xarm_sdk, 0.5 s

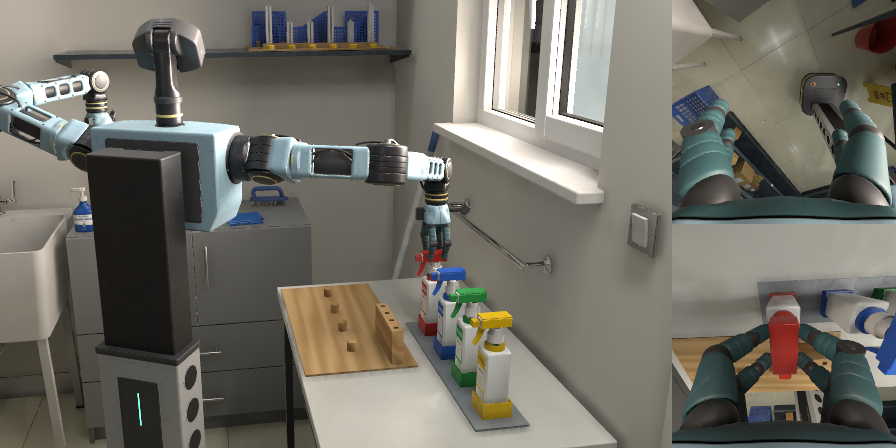R 372 -576 233, -1 -2 -100, -90 -44 2, 23, tips 19 -19 130, 19 19 131, -19 20 131, -19 -19 131. L 341 410 436, 0 0 -100, 0 -100 0, 112, tips 19 66 131, 19 -66 131, -19 -66 131, -19 66 131. Base. Camera -1424 -888 840, 91 30 -28, 31 -95 0
right.set_servo_cartesian([372.3, -575.7, 233.0, 179.0, -0.7, -63.7])
right.set_gripper_position(172)
right.move_thumb(18.6, -19.3, 129.8)
right.move_index(18.6, 19.5, 131.0)
right.move_middle(-18.6, 19.7, 130.9)
right.move_ring(-18.6, -19.0, 130.6)
left.set_servo_cartesian([341.1, 409.7, 435.6, 180.0, 0.1, 0.0])
left.set_gripper_position(850)
left.move_thumb(18.6, 66.1, 131.0)
left.move_index(18.6, -66.1, 131.0)
left.move_middle(-18.6, -66.1, 131.0)
left.move_ring(-18.6, 66.1, 131.0)
base.move(0.0, 0.0, 0.0)

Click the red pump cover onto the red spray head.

right.set_servo_cartesian([372.4, -576.2, 235.8, 179.2, -0.9, -63.8])
right.set_gripper_position(60)
right.move_thumb(18.5, 12.6, 111.8)
right.move_index(18.6, -27.7, 94.5)
right.move_middle(-18.6, -27.4, 95.8)
right.move_ring(-18.6, 26.9, 95.7)
left.set_servo_cartesian([341.3, 409.4, 435.9, 180.0, 0.1, 0.0])
